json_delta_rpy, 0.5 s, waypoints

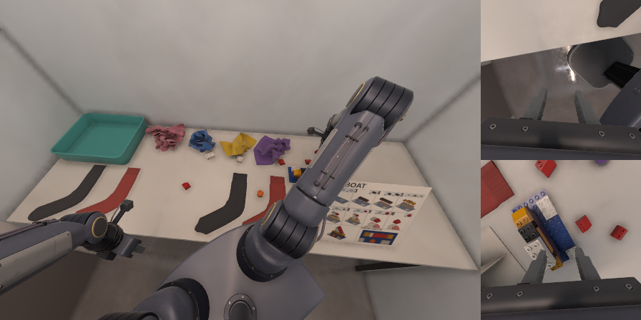R 243 -626 126, 0 1 -100, 47 -88 -1, 46. L 293 198 201, 0 0 -100, -80 -60 0, 44. Base. Head -33 55. Camera 33 -40 811, 49 -31 -82, -54 -84 0

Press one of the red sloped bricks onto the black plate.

{"right": {"position": {"x": 43.7, "y": -33.8, "z": -50.0}, "rotation": {"roll": -0.4, "pitch": -0.2, "yaw": -46.2}}, "left": {"position": {"x": 0.2, "y": 0.4, "z": -0.2}, "rotation": {"roll": -0.1, "pitch": 0.0, "yaw": -0.8}}, "base": {"forward": 0.0, "left": -0.1, "turn_left": 0.0}, "head": {"pan": 0.9, "tilt": 0.1}}
